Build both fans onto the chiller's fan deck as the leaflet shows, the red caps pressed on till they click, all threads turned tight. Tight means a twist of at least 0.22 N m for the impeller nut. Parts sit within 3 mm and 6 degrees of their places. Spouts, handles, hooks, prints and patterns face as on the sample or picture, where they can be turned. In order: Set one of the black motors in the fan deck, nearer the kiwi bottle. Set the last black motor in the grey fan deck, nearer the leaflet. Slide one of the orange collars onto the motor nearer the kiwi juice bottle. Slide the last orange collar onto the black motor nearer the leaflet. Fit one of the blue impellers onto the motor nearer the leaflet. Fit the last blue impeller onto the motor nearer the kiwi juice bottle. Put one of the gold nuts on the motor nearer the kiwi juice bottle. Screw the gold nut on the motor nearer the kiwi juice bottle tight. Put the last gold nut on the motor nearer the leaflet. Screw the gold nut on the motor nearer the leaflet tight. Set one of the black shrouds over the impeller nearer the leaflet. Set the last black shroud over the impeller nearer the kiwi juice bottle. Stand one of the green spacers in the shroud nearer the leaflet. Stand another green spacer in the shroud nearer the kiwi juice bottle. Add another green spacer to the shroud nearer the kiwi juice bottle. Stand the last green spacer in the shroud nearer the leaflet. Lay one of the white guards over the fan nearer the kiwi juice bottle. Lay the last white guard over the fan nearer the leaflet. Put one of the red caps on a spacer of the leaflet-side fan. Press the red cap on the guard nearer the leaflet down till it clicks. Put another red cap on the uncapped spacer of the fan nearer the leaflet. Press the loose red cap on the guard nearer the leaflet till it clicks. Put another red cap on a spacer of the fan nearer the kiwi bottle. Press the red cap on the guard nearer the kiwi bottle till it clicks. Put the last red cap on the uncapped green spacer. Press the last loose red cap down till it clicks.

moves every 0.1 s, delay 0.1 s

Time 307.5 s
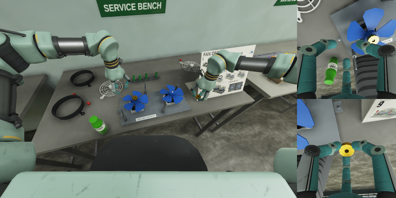C552 R575615346500600500594500465026t500479645i518510646m481511646e619536292 L458598346500600500593500536048t500532646i528484646m472484647e398529308 E500552

R457481511500453500500
R456483511500453500500
R456484511500453500500
R456486511500453500500
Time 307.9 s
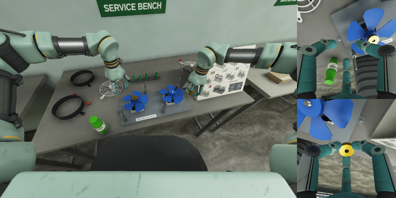C552 R560609350500600500598500520026t500479645i518510646m481511646e608530302 L458598346500600500593500536048t500532646i528484646m472484647e399529308 E500552

R456487510500454500500
R456489510500454500500
R458490510500455500500
R461491509500457500500
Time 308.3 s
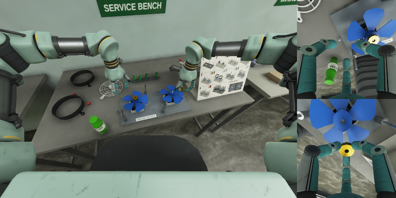C552 R548606353500600500580500559026t500479645i518510646m481511646e601528307 L458598346500600500593500536048t500532646i528484646m472484647e399529308 E500552

R468493508500466500500
R475495505501475500500i483493492
R485497503
R492498500501493501500
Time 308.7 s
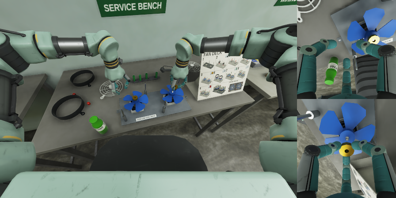C552 R539604356500600500554500584026t500479645i518510646m481511646e591526311 L458598346500600500593500536048t500532646i528484646m472484647e399529308 E500552

hold
hold
R501498499500500500500
hold
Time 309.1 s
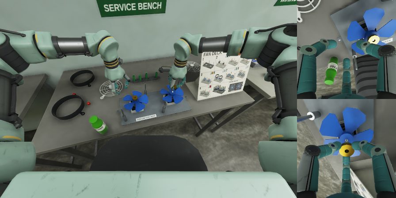C552 R537604356500600501551500586026t500479645i518510646m481511646e590526312 L458598346500600500593500536048t500532646i528484646m472484647e399529308 E500552

hold
R500499498
R500501498
R500504498
R501506498
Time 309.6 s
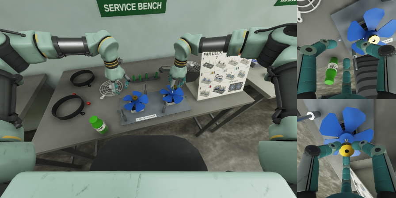C552 R537604356500600500551500586026t500479645i518510646m481511646e590526312 L458598346500600500593500536048t500532646i528484646m472484647e399529308 E500552

R501506499
R501506499
R501506499499500500500
R500507498
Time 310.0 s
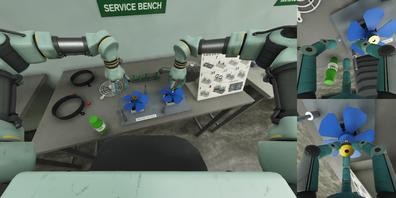C552 R538606356500600500551500586026t500479645i518510646m481511646e590528312 L458598346500600500593500536048t500532646i528484646m472484647e399529308 E500552

R500507498
R500507498m518492491
R501506499
R501506499
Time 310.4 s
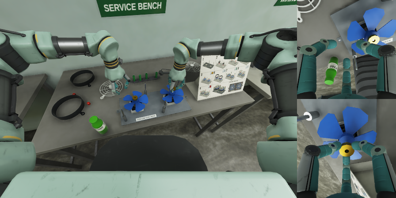C552 R538609356500600499551501586026t500479645i518510646m481511646e590529313 L458598346500600500593500536048t500532646i528484646m472484647e399529308 E500552

R500506499
R500507498
R500507498
R500506498
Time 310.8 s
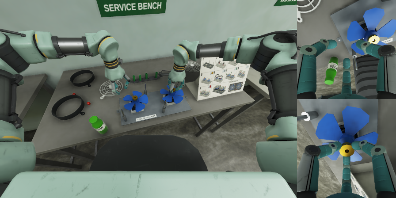C552 R538611356500600499551501586026t500480645i518510646m481511646e590531313 L458598346500600500593500536048t500532646i528484646m472484647e399529308 E500552

hold
hold
R500499499
hold
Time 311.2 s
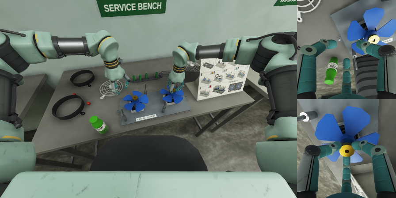C551 R538612357500600500551500586026t500480645i518510646m481511646e590531314 L458598346500600500593500536048t500532646i528484646m472484647e399529308 E500552

hold
hold
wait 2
R500499499500522500500
R500499499500545499500
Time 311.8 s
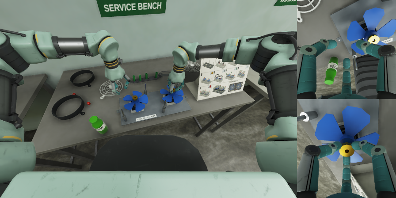C551 R538612356500600499551500586026t500480645i518510646m481511646e590531313 L458598346500600500593500536048t500532646i528484646m472484647e399529308 E500552

R500499499500565499500
R500499500500573499500
R501499499501576500500t500509496i485495493m514492493
R501499499501577500500t500510496i483494492m516491492
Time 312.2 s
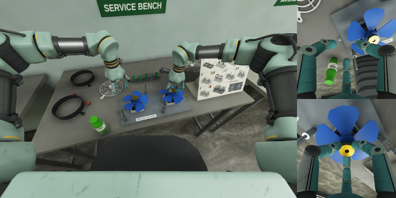C552 R538612356501600499592500539026t500480645i518510646m482512646e590533313 L458598346500600500593500536048t500532646i528484646m472484647e399529308 E500552

R501499499501578500500i482494491m517490491
R501499499500578500500
R501499499500578500500t500511495
R502499498500578500500
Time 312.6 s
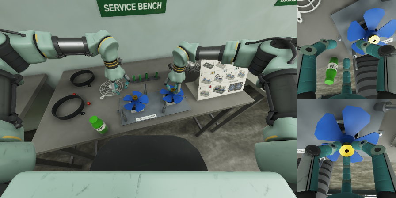C552 R538612357500600500591500459026t500479646i518510646m481511646e591536313 L458598346500600500593500536048t500532646i528484646m472484647e399529308 E500552

R501499498500578500500
R501499498500578499500
R501499497500578499500
R501499497500577499500
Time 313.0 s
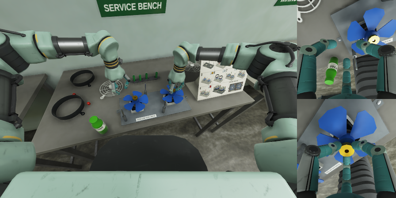C552 R538612357500600500541500409026t500479646i518510646m481511646e592538313 L458598346500600500593500536048t500532646i528484646m472484647e399529308 E500552

R501499497500577500500
R501499497501577500500
R500499497500578500500
R500499497500578500500
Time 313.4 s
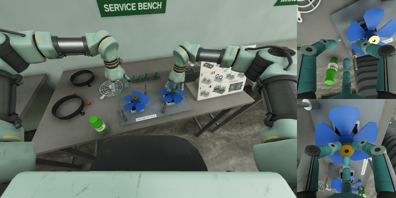C552 R538612356500600500452500412026t500479646i518510646m481511646e593542313 L458598345500600500593500536048t500532646i528484646m472484647e399529308 E500552

R500499497500578500500
R499499497500578500500
R499499497500578499500
R499499498500578499500
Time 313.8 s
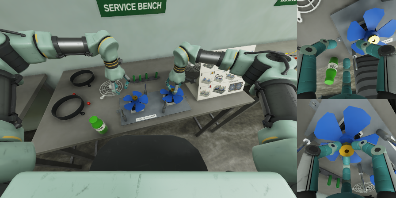C552 R538612356500600500406500466026t500479646i518510646m481511646e594545312 L458598345500600500593500536048t500532646i528484646m472484647e399529308 E500552

R499499498500577500500
R499499498500573500500t500508496i487496494m513493494
Rt500503499i495499498m505498498
R499499498501519500500t500499500i501500500m499500500
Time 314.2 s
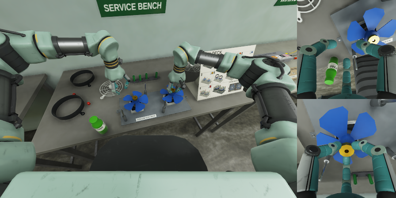C552 R538612356500600500415500552026t500479645i518510646m481511646e594551313 L458598346500600500593500536048t500532646i528484646m472484647e399529308 E500552

R500499499501482500500t500498500i502501500m498501500
R500499499501454500500t500497500i503501500m498501500
R500499499500437500500t500497500i503502500m498502500
R500499499500429500500
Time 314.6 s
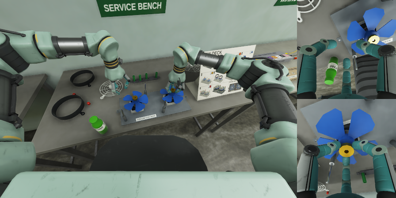C552 R538612356500600500412500547031t500477646i520511646m478512646e594550313 L458598346500600500593500536048t500532646i528484646m472484647e399529308 E500552

R500499499500426500500
R500498499500425500500t500498500i502501500
R500499499500425500500m499500500
R500498499500425499500t500498501i502501501
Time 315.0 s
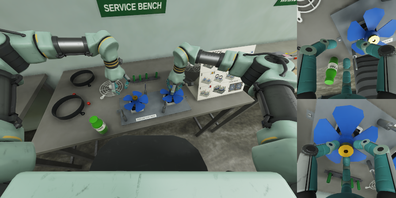C552 R538612356500600500407500463036t500474646i522513646m477513646e594545313 L458598346500600500593500536048t500532646i528484646m472484647e399529308 E500552

R500499499500425499500t500498501
R500498499500424500500m499501501
R500499499500424500500
R500499499500424500500
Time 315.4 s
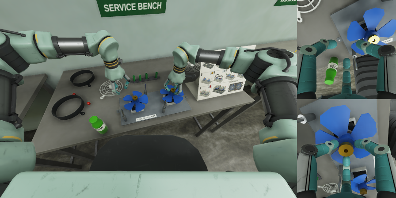C552 R538612356500600500452500412039t500472647i524514647m476513646e593542313 L458598346500600500593500536048t500532646i528484646m472484647e399529308 E500552

R500499498500424500500
R500498498500425500500
R500498498500425500500
R500498499500425500500
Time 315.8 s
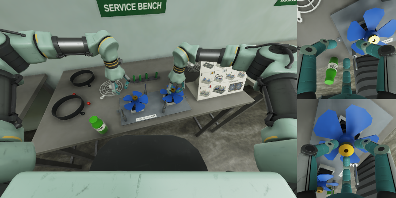C552 R538612356500600500530500405040t500472647i524514647m475514647e592538313 L458598346500600500593500536048t500532646i528484646m472484647e399529308 E500552

R500499499500424500500
R500499499500424500500
R501499499500425500500
R501498499500425500500
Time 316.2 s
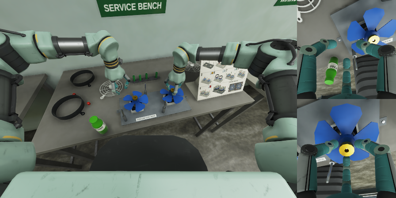C552 R538613356500600500594500465040t500472647i524514647m475514647e591535313 L458598346500600500593500536048t500532646i528484646m472484647e399529308 E500552

R500498499500425500500
R500499498500424500500
R500499499500424500500
R500499499500424500500
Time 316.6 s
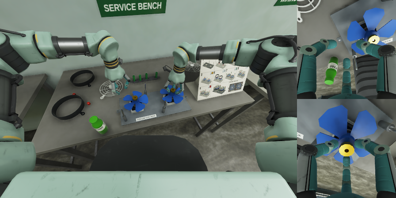C552 R538612356500600500594500533040t500472647i524514647m475514647e591533313 L458598346500600500593500536048t500532646i528484646m472484647e399529308 E500552

R500498499500425500500
R500499499500425500500
R500499498500425500500
R500499498500427500500t500505500i496498500m505497500
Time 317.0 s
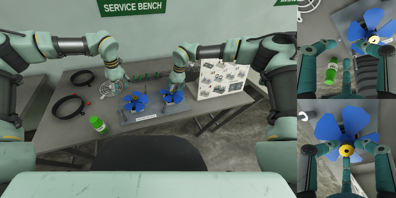C552 R538612356500600500542500591040t500472647i524514647m475514647e590531313 L458598346500600500593500536048t500532646i528484646m472484647e399529308 E500552

R500498499500441500500i495497500
R501498498500458500500t500505500m505497500
R500499499500476500500t500501499i499499499m502499499
R500499499t500506498i494496497m507496497
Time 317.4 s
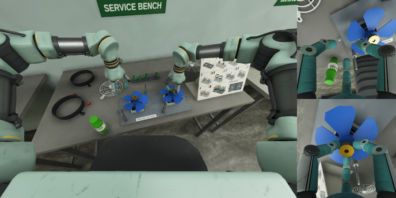C552 R538612356500600500473500596031t500477647i520511647m479512647e589529313 L458598346500600500593500536048t500532646i528484646m472484647e399529308 E500552

Rt500510496i489493495m513493494
Rt500509497m512494495
Rt500509497i488493495m513494494
hold
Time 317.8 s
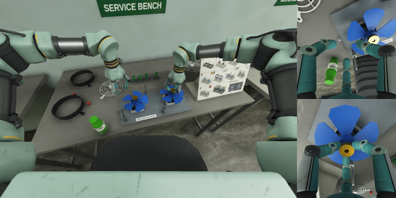C552 R538613356500600500467500594027t500479646i518511646m481510646e589529313 L458598346500600500593500536048t500532646i528484646m472484647e399529308 E500552

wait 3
R499498498
hold
hold
R499498498501523500500
R500498498501546500500t500509496i488493494m514494494
R500498498501566500500t500511495i486492493m516493493
R500498499500574500500t500509496i488494494m513494494
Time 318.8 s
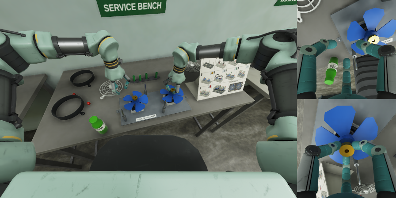C552 R538612356500600500492500600027t500479646i518510646m481510646e589530313 L458598346500600500593500536048t500532646i528484646m472484647e399529308 E500552

R500498499500577500500
R500498499500578500500i487493494m513493494
R500498499500578500500t500510496i485492493m515492493
R500498498500578500500t500512495i484491492m517491492
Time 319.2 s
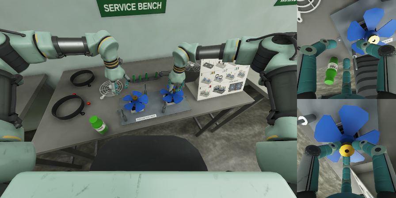C552 R538613356500600500566500575027t500479646i519511646m481511646e590531313 L458598346500600500593500536048t500532646i528484646m472484647e399529308 E500552

R500498498501578500500i483491491m517491491
R500498498501578500500t500513494
R500498498501578500500i482491491
R500498498500578500500
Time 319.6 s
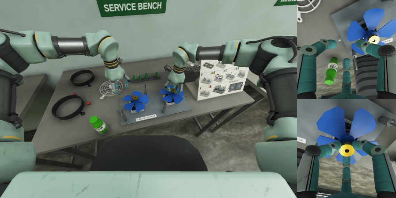C552 R538613356500600500600500492026t500480646i519510646m482510646e591534313 L458598346500600500593500536048t500532646i528484646m472484647e399529308 E500552

R500498498500578500500
R500498498500578500500
R501498498501578500500
R501498498501578500500
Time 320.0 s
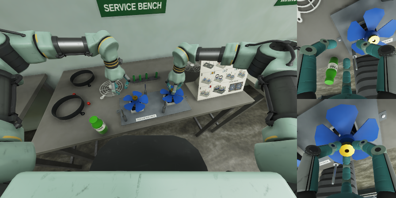C552 R538613356501600500569500428026t500479646i519510646m482510646e592536313 L458598345500600500593500536048t500532646i528484646m472484647e399529308 E500552

R500498498501578500500
R500498498500579501500
R500498498500579501500
R500498498500578501500
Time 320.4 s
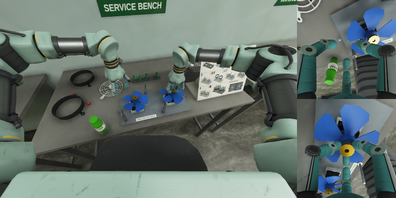C552 R538613356500600500494500400026t500479646i519510646m482510646e593540313 L458598345500600500593500536048t500532646i528484646m472484647e399529308 E500552

R500498498500578500500
R499498498500578500500
R499498498500578500500
R499499498500578500500
